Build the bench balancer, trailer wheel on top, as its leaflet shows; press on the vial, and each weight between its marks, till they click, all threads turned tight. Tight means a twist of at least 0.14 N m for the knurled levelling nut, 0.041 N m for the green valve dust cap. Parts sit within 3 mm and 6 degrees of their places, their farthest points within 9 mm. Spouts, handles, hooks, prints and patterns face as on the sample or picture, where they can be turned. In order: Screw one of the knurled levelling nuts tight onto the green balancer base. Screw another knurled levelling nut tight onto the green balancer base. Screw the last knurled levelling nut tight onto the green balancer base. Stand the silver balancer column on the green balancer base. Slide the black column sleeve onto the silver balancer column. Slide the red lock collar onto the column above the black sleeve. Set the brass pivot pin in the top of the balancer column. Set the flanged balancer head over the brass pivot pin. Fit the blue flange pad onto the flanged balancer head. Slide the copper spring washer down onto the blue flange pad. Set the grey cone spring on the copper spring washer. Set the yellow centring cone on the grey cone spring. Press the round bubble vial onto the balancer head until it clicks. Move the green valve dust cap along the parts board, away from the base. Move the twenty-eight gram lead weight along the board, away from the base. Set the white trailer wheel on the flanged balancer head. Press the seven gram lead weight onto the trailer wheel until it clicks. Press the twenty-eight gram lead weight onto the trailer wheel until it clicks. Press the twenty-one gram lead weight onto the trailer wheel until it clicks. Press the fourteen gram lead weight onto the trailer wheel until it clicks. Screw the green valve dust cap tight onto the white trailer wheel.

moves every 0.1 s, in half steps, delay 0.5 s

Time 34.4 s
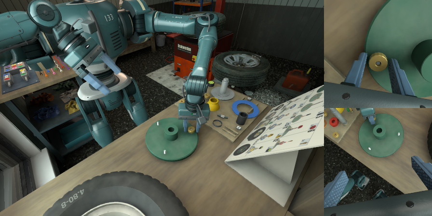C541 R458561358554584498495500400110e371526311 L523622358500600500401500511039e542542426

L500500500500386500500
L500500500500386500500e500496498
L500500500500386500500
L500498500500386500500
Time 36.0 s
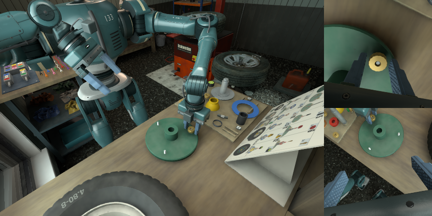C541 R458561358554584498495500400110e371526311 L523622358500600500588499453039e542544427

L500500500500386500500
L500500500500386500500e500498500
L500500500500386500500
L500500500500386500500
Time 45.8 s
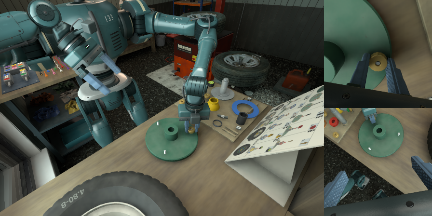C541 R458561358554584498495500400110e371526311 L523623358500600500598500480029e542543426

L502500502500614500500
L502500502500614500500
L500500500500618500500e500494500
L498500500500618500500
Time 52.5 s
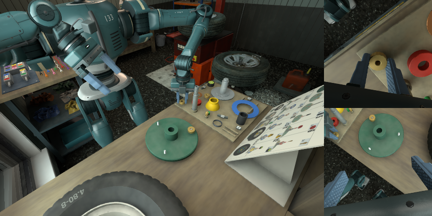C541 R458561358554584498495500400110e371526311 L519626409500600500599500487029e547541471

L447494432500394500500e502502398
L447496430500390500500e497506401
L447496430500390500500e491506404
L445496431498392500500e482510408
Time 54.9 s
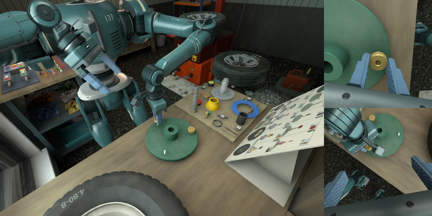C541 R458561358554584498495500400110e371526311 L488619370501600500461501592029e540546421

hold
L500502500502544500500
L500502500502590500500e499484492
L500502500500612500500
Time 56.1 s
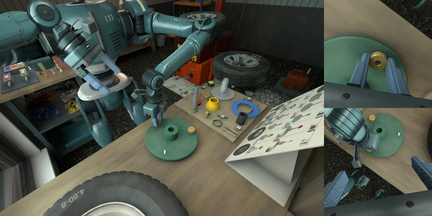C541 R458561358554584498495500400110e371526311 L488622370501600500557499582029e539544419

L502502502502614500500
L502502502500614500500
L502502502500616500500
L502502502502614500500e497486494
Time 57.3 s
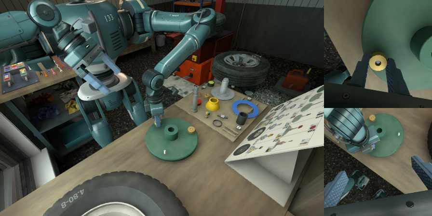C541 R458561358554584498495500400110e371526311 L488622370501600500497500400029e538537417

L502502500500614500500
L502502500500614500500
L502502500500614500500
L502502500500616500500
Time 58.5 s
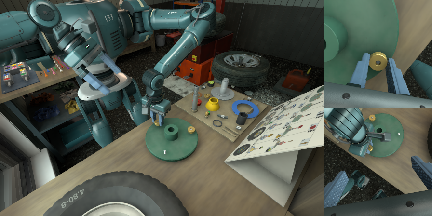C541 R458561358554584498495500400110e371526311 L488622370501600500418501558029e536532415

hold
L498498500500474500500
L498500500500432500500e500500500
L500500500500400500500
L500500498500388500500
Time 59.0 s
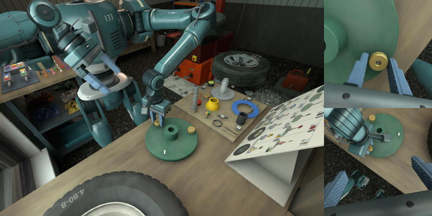C541 R458561358554584498495500400110e371526311 L489622370501600500418501558039e536533415

L500500500500388500500
L500500500500386500500e500504500
L500500500500386500500
L500500500500388500500
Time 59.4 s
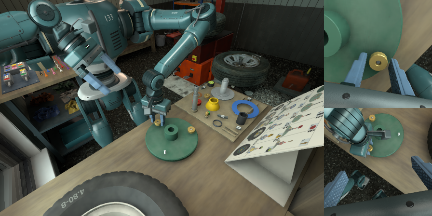C541 R458561358554584498495500400110e371526311 L488622370501600500405501530039e537533415

L500500500500388500500
L500500500500388500500e503506504
L500500500500386500500
L500500500500388500500
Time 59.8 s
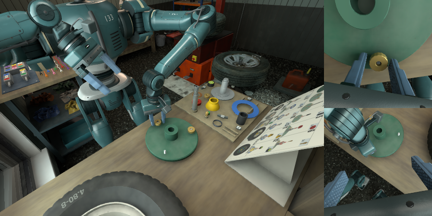C541 R458561358554584498495500400110e371526311 L488622370501600500412501452039e537534416

L500500500500386500500
L500500500500386498500e500504500
L500500500500388498500
L500500500500388500500
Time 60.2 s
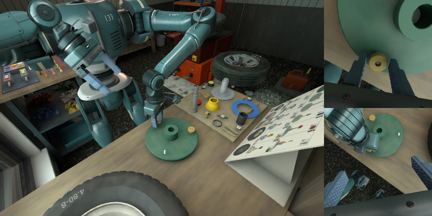C541 R458561358554584498495500400110e371526311 L488622370501600500474500404039e538536416

L500500500500386500500
L500502500500386500500e503508504
L500500500500386500500
L500500500500386500500
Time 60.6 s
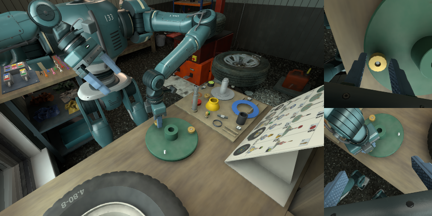C541 R458561358554584498495500400110e371526311 L488622370501600500543500410039e538538417

L500500500500386500500
L500500500500388498500
L500500500500388498500e500510502
L500500500500386500500
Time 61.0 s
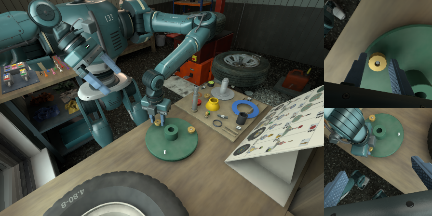C541 R458561358554584498495500400110e371526311 L488622370501600500598499478039e538540418

L500500500500410500500
L500500500500454500500
hold
L500500500
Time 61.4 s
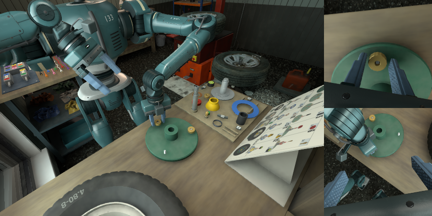C541 R458561358554584498495500400110e371526311 L488622370501600500583499556039e539543419

hold
hold
L500500500500500500487
hold
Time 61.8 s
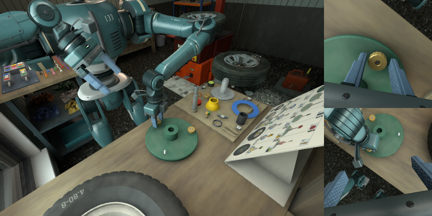C541 R458561358554584498495500400110e371526311 L488622370501600500545500589039e539545420

hold
hold
L500500500500508500500
L500500500500544500500e497486492
L500500500500586500500
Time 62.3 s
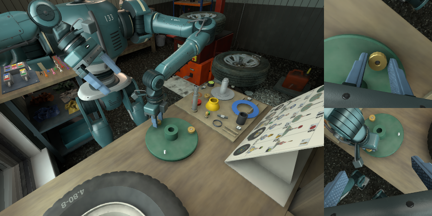C541 R458561358554584498495500400110e371526311 L488622370501600500545500589030e539545420

L500500500500608500500
L500500502500612500500
L500500502500614500500
L500500502500614500500e497486494
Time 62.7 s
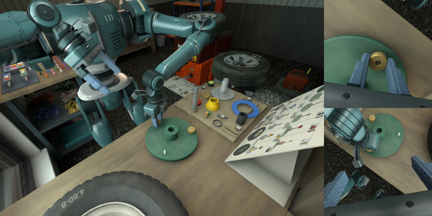C541 R458561358554584498495500400110e371526311 L488622370501600500556500583029e539544419

L500500502502612500500
L502500502502614500500
L502500502500614500500
L502500502500614500500e497486496
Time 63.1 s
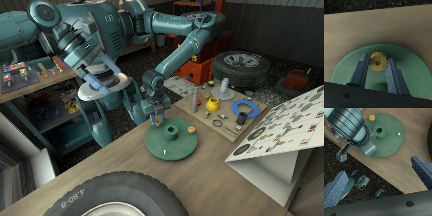C541 R458561358554584498495500400110e371526311 L488622370501600500598499519029e539542418

L502500500500612500500
L500500500500612500500
L500500500500614500500
L500500500500614500500
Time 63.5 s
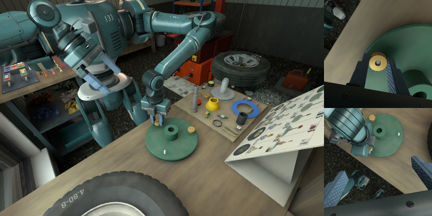C541 R458561358554584498495500400110e371526311 L488622370501600500581499442029e538539418

L500500500500614500500e495486493
L500500500502614500500
L500500500502614500500
L500500500500614500500
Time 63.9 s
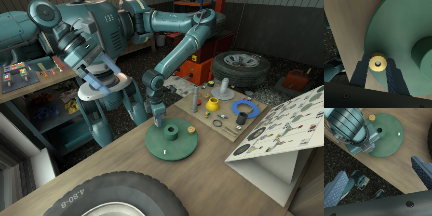C541 R458561358554584498495500400110e371526311 L488622370501600500514500401029e538537417

L500500500500612500500
L500500502502614500500
L500500502502614500500e495488493
L500500502502614500500
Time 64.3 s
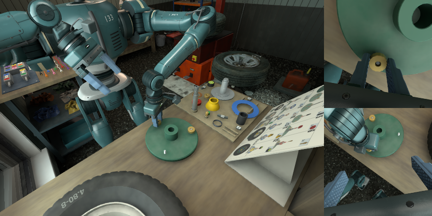C541 R458561358554584498495500400110e371526311 L488622370501600500446501416029e537535416

L502500502500614500500
L502500502500606500500
L502500502502568500500
hold
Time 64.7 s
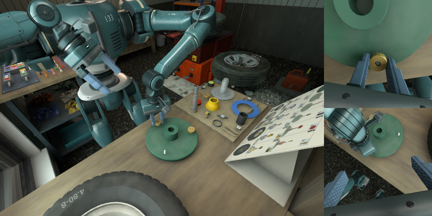C541 R458561358554584498495500400110e371526311 L488622370501600500402501481029e537534415

L502500502500504500500
L502500502500500500500
hold
L502500502502498500510
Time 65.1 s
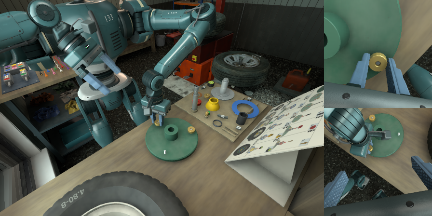C541 R458561358554584498495500400110e371526311 L488622370501600500418501557029e536533415

hold
hold
hold
L500500498500492500500
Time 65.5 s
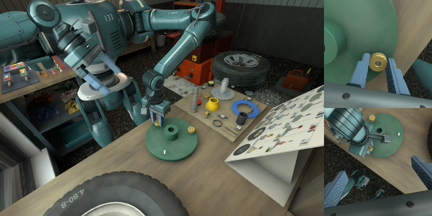C541 R458561358554584498495500400110e371526311 L488622370501600500419501559029e536533415

L500500498500456500500
L500500500500414498500e500502500
L500500500500392498500
L500500500500386500500
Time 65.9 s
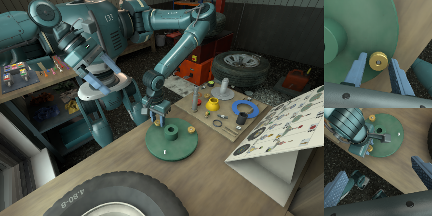C541 R458561358554584498495500400110e371526311 L489622370501600500419500558039e536533415

L500500500498386500500e503504504
L500500500500386500500
L498500500500388500500
L500500500500386500500
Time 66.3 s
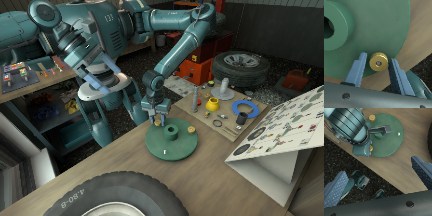C541 R458561358554584498495500400110e371526311 L488623370501600500401501512039e536533415

L500500500500386498500e500504500
L500500500500386500500
L500500500500386500500
L500500500500386500500
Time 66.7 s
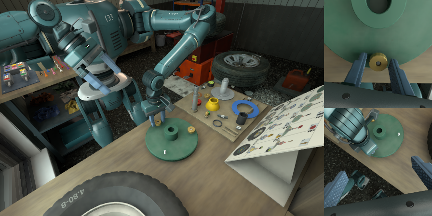C541 R458561358554584498495500400110e371526311 L488622370501600500423501436039e537535416

L500500500500386498500e500506500
L500500500500386498500
L500500500500386500500
L500500500500386500500
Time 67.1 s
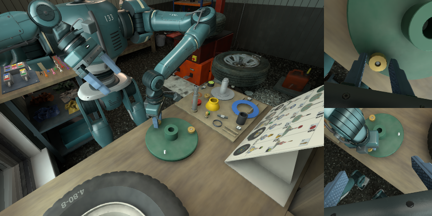C541 R458561358554584498495500400110e371526311 L488622370501600500484500401039e537536416

L500500500500386500500e503506504
L500500500500388498500
L500500500500388498500
L500500500500386498500
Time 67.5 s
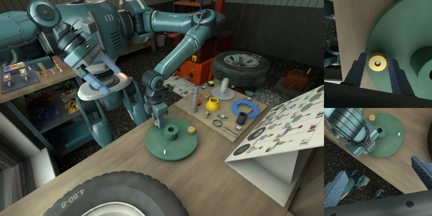C541 R458561358554584498495500400110e371526311 L488622370501600500561500421039e538538417

L500502502500386500500
L500500500500386500500e503508506
L500500500500388500500
L500500498500392498500
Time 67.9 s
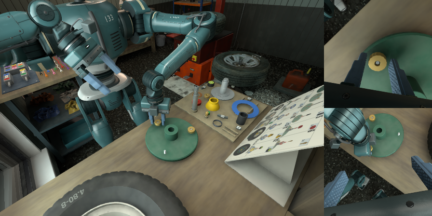C541 R458561358554584498495500400110e371526311 L488622370501600500600499500039e538541418

L500502500500430498500
hold
hold
hold
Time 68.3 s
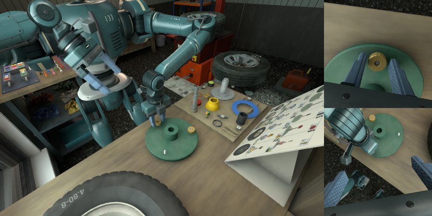C541 R458561358554584498495500400110e371526311 L488622370501600500576499565039e539543419

L500500500500500500487
hold
hold
hold
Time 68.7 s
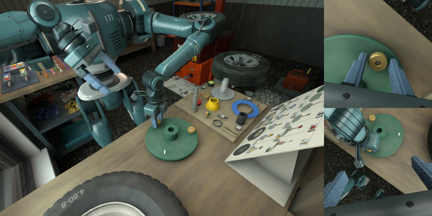C541 R458561358554584498495500400110e371526311 L488623370501600500544499590039e539545419

L500500500500524500500
L500500500500568502500
L500500500500600502500e499484496
L500500500500612500500
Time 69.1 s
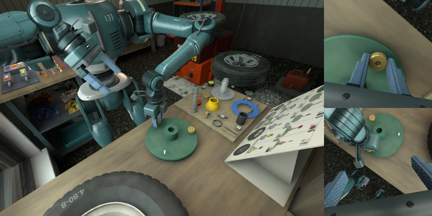C541 R458561358554584498495500400110e371526311 L488623370501600500544499590030e539545419

L500500500500614500500
L500500502500614500500
L502500502500612500500
L502500502500614500500e497484494
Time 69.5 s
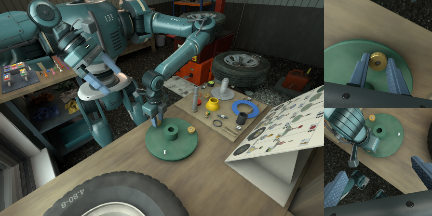C541 R458561358554584498495500400110e371526311 L488623370501600500569499572030e539544419

L502500502500614500500
L502500502500614502500
L502500502502614500500
L502500502502616500500
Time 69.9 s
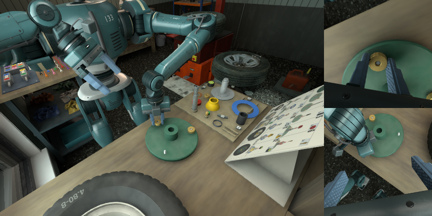C541 R458561358554584498495500400110e371526311 L488623370501600500599499490030e538541418

L502500500502614500500e497488494
L502500500500614500500
L502500500500612500500
L502500500500614500500e497488496
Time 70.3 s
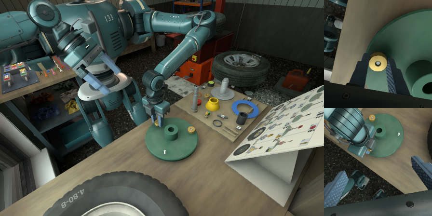C541 R458561358554584498495500400110e371526311 L488623370501600500569499427030e538539417

L502500500500614500500
L502500500500614500500
L502500500500614500500
L502500500500614500500e497488496
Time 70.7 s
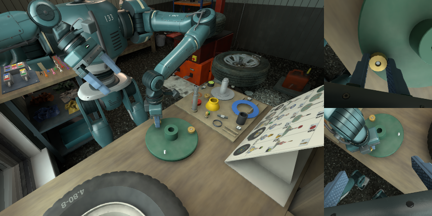C541 R458561358554584498495500400110e371526311 L488623370501600500494500400029e537537416

L502500500500614500500
L502500500500614500500
L502500500500614500500
L502500500500614500500
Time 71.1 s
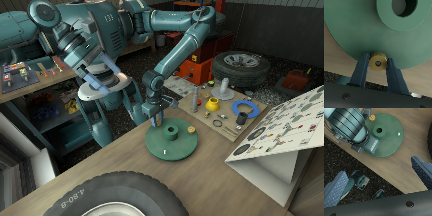C541 R458561358554584498495500400110e371526311 L488623370501600500417501444029e537535416

L502500500500590500500e495490495
L502500500500546500500
L502500500500514500500
hold
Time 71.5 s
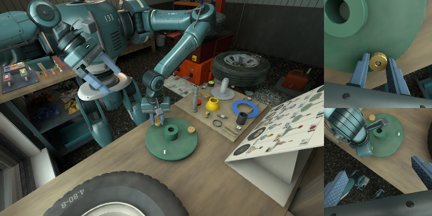C541 R458561358554584498495500400110e371526311 L488623370501600500402501522029e536533415

hold
L502500500500498500510
hold
hold
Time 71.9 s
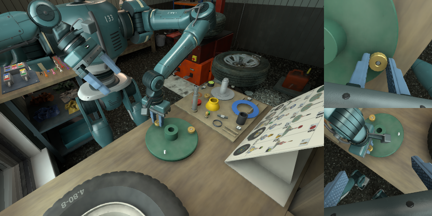C541 R458561358554584498495500400110e371526311 L488623370501600500419501559029e536532414

hold
L498498500500476500500
L498500500500434500500
L500500500500402500500
